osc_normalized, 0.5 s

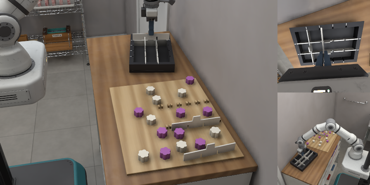R 635 228 115, 0 0 -100, -19 -98 0, 3. Base. Camera 325 -1080 723, 15 80 -57, 98 -19 -1

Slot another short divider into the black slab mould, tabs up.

[0.009, 0.043, -0.049, -0.004, 0.002, -0.005, 0.99, 0.000, 0.000, 0.000]
